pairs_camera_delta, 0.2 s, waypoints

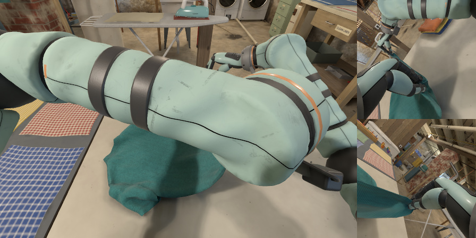R 99 -132 527, -38 47 79, -76 -65 2, 0, tips 13 36 106, 18 42 105, 4 41 107. L 99 68 321, 0 72 70, -25 67 -70, 0, tips 14 -32 105, 19 -43 106, 5 -39 105. Base. Head 0 28. Camera 449, 0 -72 -70

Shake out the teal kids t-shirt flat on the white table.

R: position x=+15 y=+12 z=+12 rotation rx=-1.1 ry=+1.0 rz=-1.7 thumb thumb_x=+2 thumb_y=+24 thumb_z=-10 index index_x=-2 index_y=-14 index_z=-7 middle middle_x=+1 middle_y=-10 middle_z=-5 | L: position x=+16 y=+13 z=+12 rotation rx=-0.1 ry=+1.4 rz=+0.7 thumb thumb_x=+1 thumb_y=-22 thumb_z=-10 index index_x=-3 index_y=+15 index_z=-7 middle middle_x=+0 middle_y=+6 middle_z=-4 | base forward=+0 left=+0 turn_left=+0.0
